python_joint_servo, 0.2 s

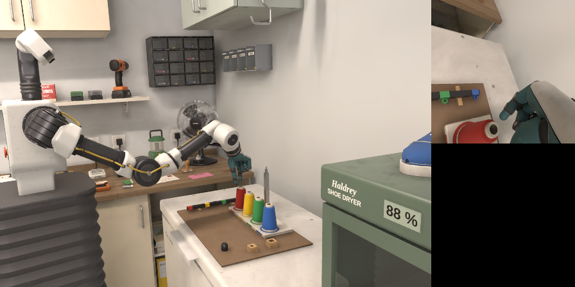R joints 54 5 64 24 -84 -37, 675 -219 136, 6 -5 -100, 80 60 2, 22, tips 15 21 124, 15 72 125, 6 44 74, -10 40 66, -22 39 60. Torso joints 381. Base. Camera -88 -1364 545, 49 85 -19, 86 -51 -4
arm.servo_j([0.943, 0.086, 1.124, 0.413, -1.471, -0.645])
arm.gripper.move(0.022)
arm.move_thumb(0.015, 0.021, 0.124)
arm.move_index(0.015, 0.072, 0.125)
arm.move_middle(0.006, 0.044, 0.074)
arm.move_ring(-0.010, 0.040, 0.066)
arm.move_little(-0.022, 0.039, 0.060)
torso.move(0.381)
base.move(0.000, 0.000, 0.000)

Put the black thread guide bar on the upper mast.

arm.servo_j([0.918, 0.066, 1.127, 0.480, -1.503, -0.796])
arm.move_middle(0.006, 0.043, 0.074)
arm.move_little(-0.021, 0.039, 0.059)
